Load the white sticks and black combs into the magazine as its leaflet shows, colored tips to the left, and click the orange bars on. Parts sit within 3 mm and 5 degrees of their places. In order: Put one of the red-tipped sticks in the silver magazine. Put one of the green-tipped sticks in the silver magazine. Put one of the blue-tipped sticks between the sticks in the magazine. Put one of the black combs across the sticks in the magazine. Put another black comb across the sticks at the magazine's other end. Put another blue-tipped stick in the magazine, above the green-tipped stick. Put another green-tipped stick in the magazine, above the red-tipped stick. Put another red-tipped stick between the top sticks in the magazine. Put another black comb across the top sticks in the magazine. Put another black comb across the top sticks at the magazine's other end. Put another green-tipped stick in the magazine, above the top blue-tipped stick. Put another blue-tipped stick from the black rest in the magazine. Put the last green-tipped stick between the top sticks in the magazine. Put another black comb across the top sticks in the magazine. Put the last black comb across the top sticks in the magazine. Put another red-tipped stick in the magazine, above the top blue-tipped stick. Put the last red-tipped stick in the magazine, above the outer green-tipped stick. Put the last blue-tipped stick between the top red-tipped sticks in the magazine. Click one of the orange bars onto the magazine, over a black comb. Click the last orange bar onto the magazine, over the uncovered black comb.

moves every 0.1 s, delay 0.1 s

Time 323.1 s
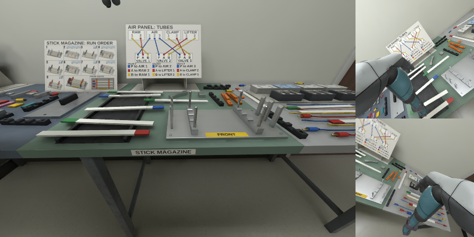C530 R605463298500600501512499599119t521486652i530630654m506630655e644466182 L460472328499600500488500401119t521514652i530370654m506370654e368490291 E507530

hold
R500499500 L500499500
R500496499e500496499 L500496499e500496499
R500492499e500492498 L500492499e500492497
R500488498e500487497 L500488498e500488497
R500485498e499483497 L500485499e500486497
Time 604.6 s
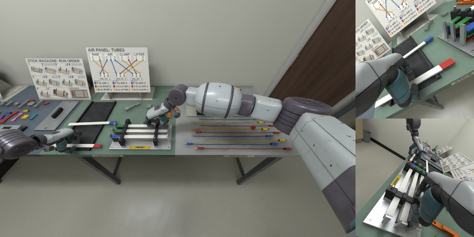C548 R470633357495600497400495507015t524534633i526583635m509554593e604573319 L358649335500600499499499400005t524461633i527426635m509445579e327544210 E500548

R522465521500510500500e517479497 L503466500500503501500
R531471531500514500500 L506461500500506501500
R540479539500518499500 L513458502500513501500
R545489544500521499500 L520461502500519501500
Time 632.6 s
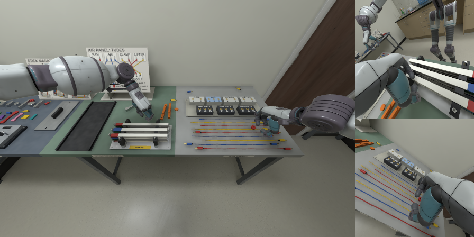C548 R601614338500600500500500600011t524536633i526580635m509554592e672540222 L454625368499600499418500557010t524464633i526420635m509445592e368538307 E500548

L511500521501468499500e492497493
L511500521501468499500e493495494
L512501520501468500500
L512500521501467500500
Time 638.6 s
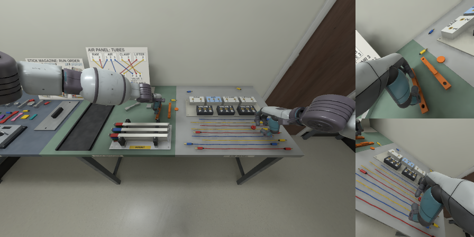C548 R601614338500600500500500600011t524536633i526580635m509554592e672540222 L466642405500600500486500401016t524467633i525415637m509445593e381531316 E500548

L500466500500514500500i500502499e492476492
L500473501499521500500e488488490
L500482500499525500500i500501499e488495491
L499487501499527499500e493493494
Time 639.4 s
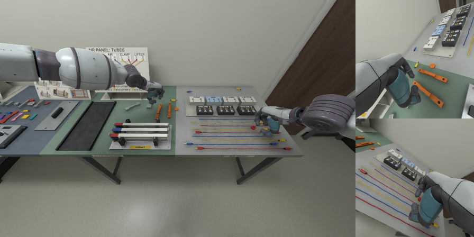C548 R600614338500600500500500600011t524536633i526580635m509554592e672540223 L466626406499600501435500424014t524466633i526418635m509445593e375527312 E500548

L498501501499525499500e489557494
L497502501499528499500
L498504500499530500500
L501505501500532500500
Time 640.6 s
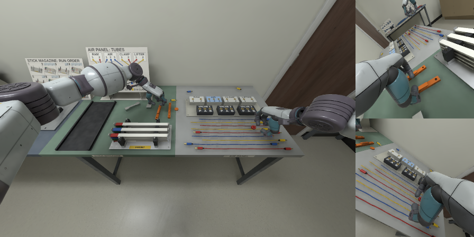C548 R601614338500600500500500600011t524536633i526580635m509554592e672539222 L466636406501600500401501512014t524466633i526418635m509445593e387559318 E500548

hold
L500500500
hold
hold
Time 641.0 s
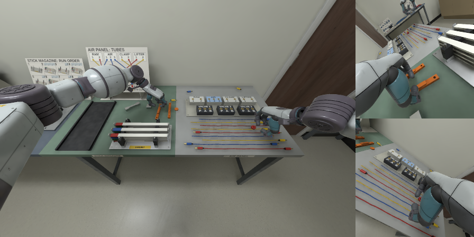C548 R601614338500600500500500600011t524536633i526580635m509554592e672540222 L466639406500600500401500512014t524466633i526418635m509445593e388560319 E500548

hold
hold
L500506500
L501512501500499500500
L501520501500498500500
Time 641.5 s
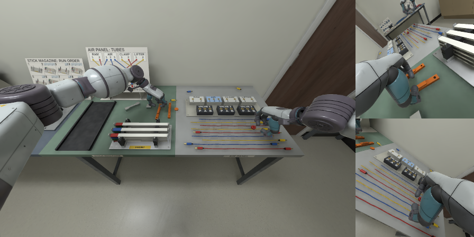C548 R601614338500600500500500600011t524536633i526580635m509554592e672540222 L466639406500600500401500512014t524466633i526418635m509445593e388560319 E500548

L501522501
L501522500e505508500
L501518500501499500500
L500512500
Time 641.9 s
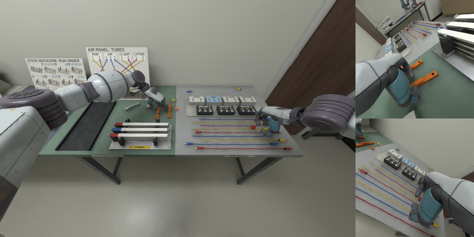C548 R601614338500600500500500600011t524536633i526580635m509554592e672540222 L467648406500600500401500511014t524466633i526418635m509445593e390565319 E500548

L500509500
hold
hold
hold
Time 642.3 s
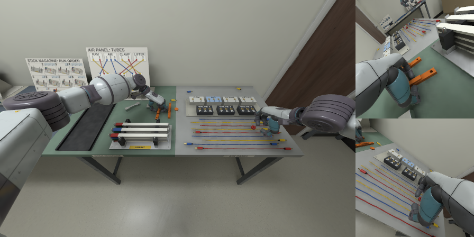C548 R601614338500600500500500600011t524536633i526580635m509554592e672540222 L467652407500600500400500510014t524466633i526418635m509445593e391567319 E500548

Lt500499500i500501500
Lt500496500i500505500
hold
Lt500496500i500505500
Li500505500
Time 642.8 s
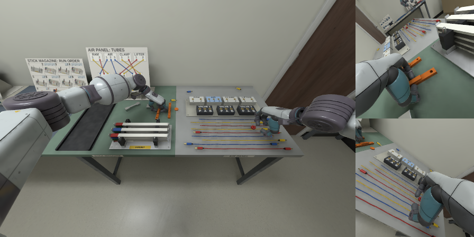C548 R601614338500600500500500600011t524536633i526580635m509554592e672540222 L467652406500600501400500510008t524462633i526422635m509445593e391566319 E500548

Li500505500
Lt500502500i500502500
Lt500500499i500502499m500500499
Lt501497498i501503498m500501496
Lt501494497i501505497
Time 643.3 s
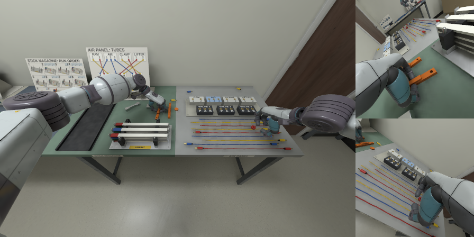C548 R601614338500600500500500600011t524536633i526580635m509554592e672540222 L467652407500600501400500510007t524462633i527426635m509445593e391566319 E500548

Lm500500496
Lt501493498i501506498m500500496
Lm500500496
Lm500500496
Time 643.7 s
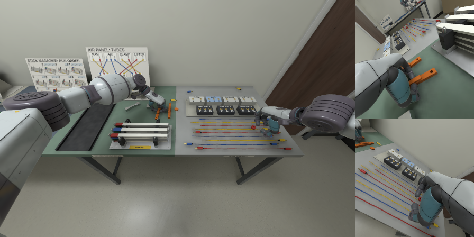C548 R601614338500600500500500600011t524536633i526580635m509554592e672540222 L467652406500600501400500510004t524461632i527427635m509446588e391566319 E500548

Li501507497m500500496
Lm500500496
L500499500
L500496500m500499497
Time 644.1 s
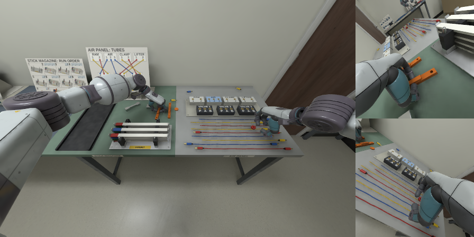C548 R601614338500600500500500600011t524536633i526580635m509554592e672540222 L467652406500600501400500510004t524460633i527427635m509446582e391566319 E500548

L500490500
L500482500
L500473499
L500465498e491481499
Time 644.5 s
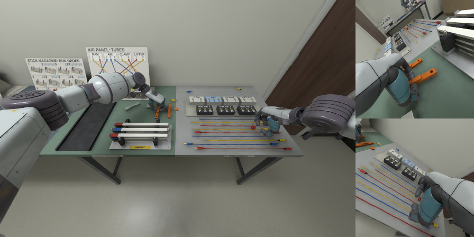C548 R601614338500600500500500600011t524536633i526580635m509554592e672540222 L467648406500600501400500510004t524460633i527427635m509445579e389565318 E500548

L500459494499500499500e487477497
L501455487499499499500e480475492
L502456475e473477487
L502457465500498500500e466476480
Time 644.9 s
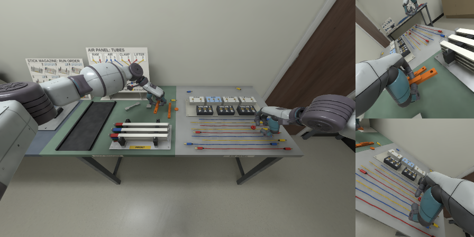C548 R601614338500600500500500600011t524536633i526580635m509554592e672540222 L467633404501600500400501509004t524460633i527427635m509445579e384557317 E500548

L503463456500497499500e464478476
L503473449499497499500e464482473
L504484443499497499500e465488471
L505494439499496499500e466492470
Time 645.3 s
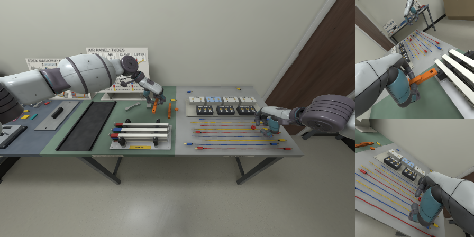C548 R601614339500600500500500600011t524536633i526580635m509554592e672540223 L468618388501600501400500506004t524460633i527427635m509445579e370548309 E500548

L505499439499496499500e469494470
L504503441499496499500e474497472
L504507450499497499500e479499476
L503515462499498499500
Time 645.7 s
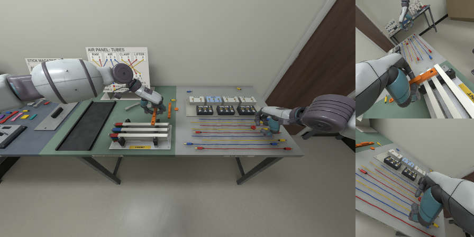C548 R601614338500600500500500600011t524536633i526580635m509554592e672540222 L470617364501600501400501500004t524460633i527427635m509445579e357544297 E500548

L502519477
L501518490499499500500
L500513498
L500508500
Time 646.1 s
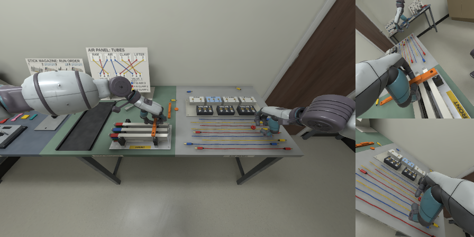C548 R601614338500600500500500600011t524536633i526580635m509554592e672540222 L471624353501600501400501497004t524460633i527427635m509445579e354547292 E500548

hold
hold
hold
hold
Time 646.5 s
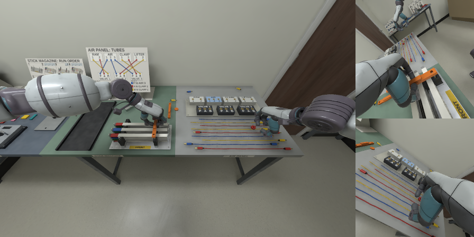C548 R601614338500600500500500600011t524536633i526580635m509554592e672540223 L471625353501600500400501497004t524460633i527427635m509445579e354547292 E500548

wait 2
L500501499500501500500
L501502499
L501504499
L501505500500501500500
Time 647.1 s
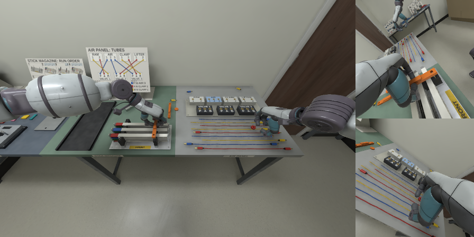C548 R601614338500600500500500600011t524536633i526580635m509554592e672540223 L471626353501600500400501498004t524460633i527427635m509445579e354548292 E500548

L500507500
L500507500
L500507500
L501507500
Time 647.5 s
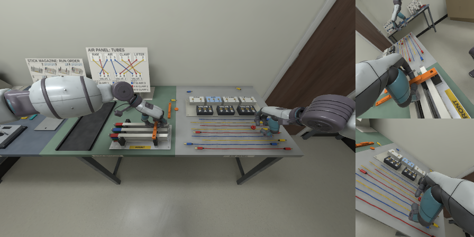C548 R601614338500600500500500600011t524536633i526580635m509554592e672540222 L471628352501600500400501499004t524460633i527427635m509445579e354549292 E500548

L501506500
L500504500
L500502500
Le501496502
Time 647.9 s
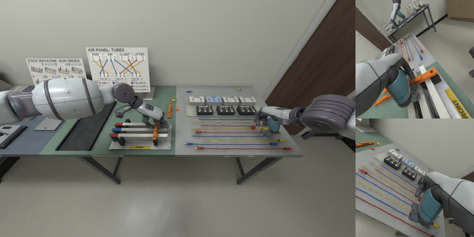C548 R601614338500600500500500600011t524536633i526580635m509554592e672540222 L471631353501600500400501499004t524460633i527427635m509445579e355550293 E500548

hold
hold
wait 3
L500501500t501490496i502511494
L500502500t502484493i504517490
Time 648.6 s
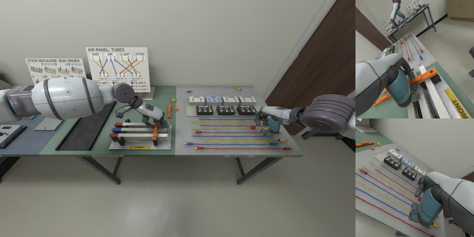C548 R601614338500600500500500600011t524536633i526580635m509554592e672540222 L471630352501600500400501499004t524460633i527427635m509445579e355549293 E500548

L500504500t502483493
L499506500t502482492i504518489
L499507500
L500507500
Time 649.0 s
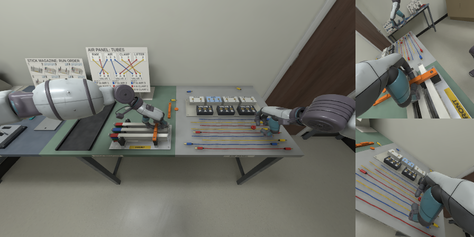C548 R601614338500600500500500600011t524536633i526580635m509554592e672540222 L471632352501600500400501499004t524460633i527427635m509445579e355550293 E500548

L500510500
L500512500
L499514500
L499516500t502481492i503518491m500499499
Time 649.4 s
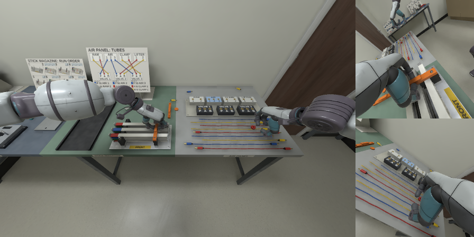C548 R601614339500600500500500600011t524536633i526580635m509554592e672540223 L471633353501600501400501499004t524461632i527427634m509445579e355550294 E500548

L499517500
L499518499
Li497516493
hold
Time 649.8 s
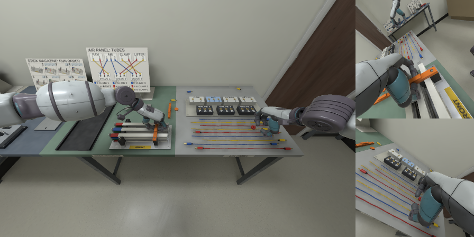C548 R601614338500600500500500600011t524536633i526580635m509554592e672540223 L471634354502600500400502498003t526460631i535429633m509444578e355551294 E500548

hold
L499514500500501501500
hold
hold
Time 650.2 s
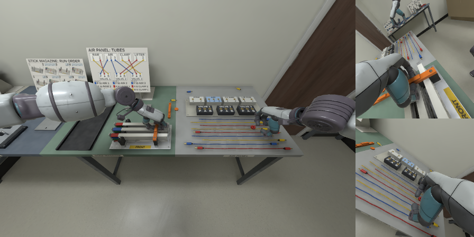C548 R601614339500600500500500600011t524536633i526580635m509554592e672540223 L471634353502600500400502499003t523460630i529429633m509444578e355551294 E500548

L499512501
L499509501
L499506501
L500502501
L500499501
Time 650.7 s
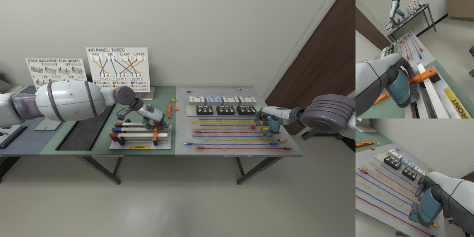C548 R601614338500600500500500600011t524536633i526580635m509554592e672540223 L471634353501600500400501499003t523460631i529428634m509444578e355551293 E500548

L500497501
L500497501
L500496501
hold
hold
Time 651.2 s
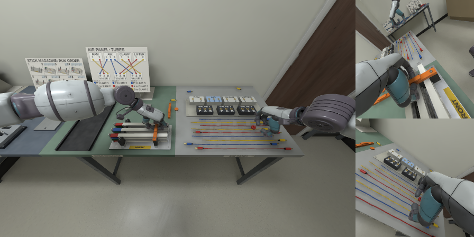C548 R601614338500600500500500600011t524536633i526580635m509554592e672540222 L471633352501600500400501499003t523459633i529428635m509444578e355551293 E500548

L500499501t502486494i501514493
L500501501t501495498i500505498
Lt500501500i501500500
Li501500500
Li500499500
Lt500500499
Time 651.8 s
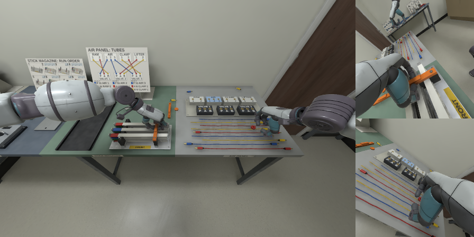C548 R601614338500600500500500600011t524536633i526580635m509554592e672540223 L471633353501600500400501499006t523461633i529427636m509444578e355551293 E500548

Lt500503500i500497500
Lt500506501i499493500m500501504
Lt501505501i499492500m500502509
Lt501501500i497493499m500502509
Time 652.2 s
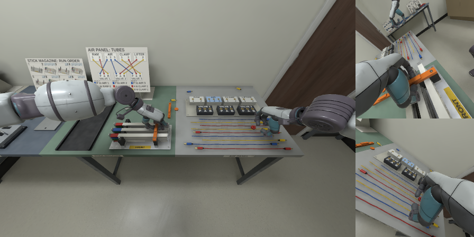C548 R601614338500600500500500600011t524536633i526580635m509554592e672540222 L471633353501600500400501499010t523464633i528424635m509444579e355551293 E500548

Lt501498500i498495500m500501508
Li499502500m499500506
Lt500497499i500506499m500500501
Lt501495498i501509498m500500496
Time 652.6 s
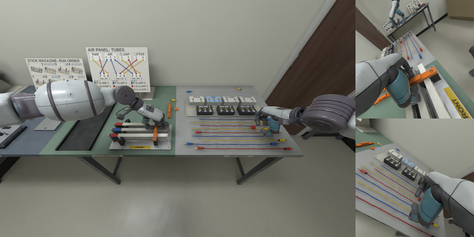C548 R601614338500600500500500600011t524536633i526580635m509554592e672540222 L471633353501600500400501499013t524465633i526417635m509446591e355551293 E500548

Lt501495498m500500496
Lt500501501i500497502m500500504
Li499494502
L500496500t499505502i498492502m500499504e501496501
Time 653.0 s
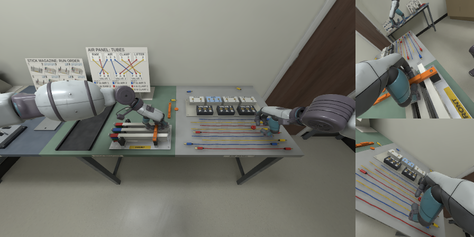C548 R601614338500600500500500600011t524536633i526580635m509554592e672540222 L471633353501600500400501499006t525461632i527424634m509446589e355551293 E500548

L500488500t500504500i499494501e499491500
L502481506t500502500i500497500
L504479516i500501500
L508483531
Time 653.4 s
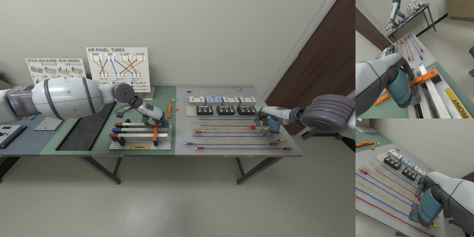C548 R601614338500600500500500600011t524536633i526580635m509554592e672540222 L471629353501600500400501499015t524466633i526416635m509446593e355549293 E500548

L511491546i500501500e525500527
L514499557e534504534
L516502563e539505536
L516503564500501501500e543507536
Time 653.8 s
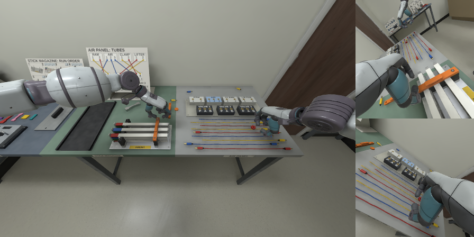C548 R601614339500600500500500600011t524536633i526580635m509554592e672540223 L475625370501600500400501499014t524466633i526418635m509445593e364549303 E500548

L516503565e546508535
L515508562e548511533
L515514559e549513529
L512520549e545514523
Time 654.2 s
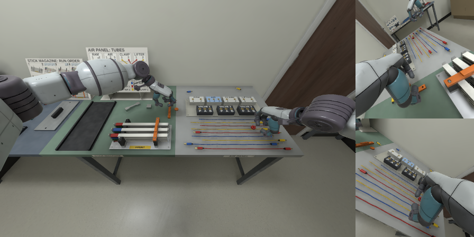C548 R601614338500600500500500600011t524536633i526580635m509554592e672540223 L482626395500600499400501501014t524466633i526418635m509445593e382552317 E500548

L509525536e536516516
L504528521e524516509
L501524509e512513503
L499515503e504507500
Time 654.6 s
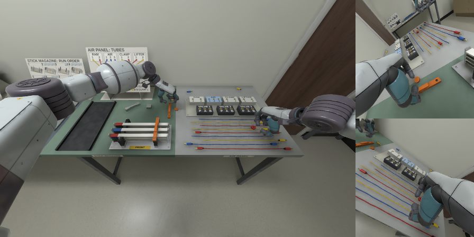C548 R600614338500600500500500600011t524536633i526580635m509554592e672540222 L486635410500600499400500501014t524466633i526418635m509445593e398559324 E500548

L499508500
L500502500501500500500
hold
hold
